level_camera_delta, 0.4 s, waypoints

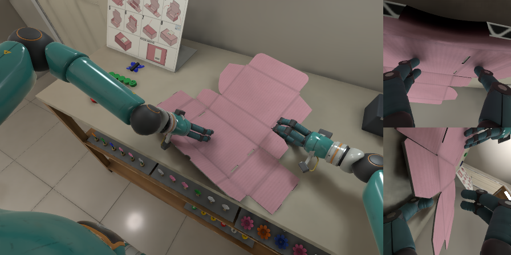R 241 507 351, -67 26 69, -48 -86 -15, 47, tips 0 -33 129, 12 31 131, -12 31 130. L -13 538 392, 47 75 46, -75 6 66, 106, tips 0 63 145, 12 -60 147, -12 -60 146. Base. Camera 1320, -4 81 58, 100 4 0

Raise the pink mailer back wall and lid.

R458501538500500500501t500500500i500500500m500500500 L498512500498500501499t500498500i500498500m500500500 B500500500
